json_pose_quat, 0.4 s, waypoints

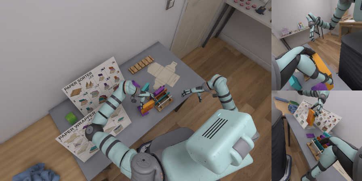R 310 -240 192, -31 25 -92, 64 77 0, 81, tips 12 -22 97, 18 100 97, 4 101 99. L 362 63 243, -51 -8 -86, -15 99 0, 81, tips 19 10 103, 17 -84 104, 3 -83 105. Base. Camera 70 261 1107, 42 -16 -89, -35 -94 1
{"right": {"position": [0.310, -0.240, 0.192], "rotation": [0.193, -0.330, -0.921, -0.068], "gripper": 0.081, "thumb": [0.012, -0.022, 0.097], "index": [0.018, 0.100, 0.097], "middle": [0.004, 0.101, 0.099]}, "left": {"position": [0.362, 0.063, 0.243], "rotation": [0.266, 0.070, -0.961, 0.022], "gripper": 0.081, "thumb": [0.019, 0.010, 0.103], "index": [0.017, -0.084, 0.104], "middle": [0.003, -0.083, 0.105]}, "base": [0.000, 0.000, 0.000]}

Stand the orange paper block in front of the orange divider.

{"right": {"position": [0.311, -0.241, 0.192], "thumb": [0.013, -0.022, 0.097], "index": [0.018, 0.100, 0.098]}, "left": {"position": [0.363, 0.061, 0.244], "rotation": [0.266, 0.070, -0.961, 0.021], "gripper": 0.066, "thumb": [0.017, -0.018, 0.106], "index": [0.017, -0.065, 0.106], "middle": [0.004, -0.065, 0.104]}, "base": [0.045, -0.111, 0.102]}
